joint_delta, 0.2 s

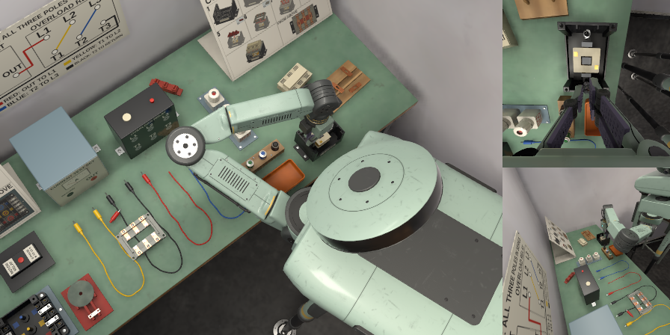R joints -9 105 73 139 68 90 -23, 359 -268 102, 0 0 -100, -95 32 0, 10. Torso joints 618. Base. Camera 180 390 1623, 17 -30 -94, -84 -54 2

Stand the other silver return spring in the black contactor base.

R500493520508520490498497 B500500500
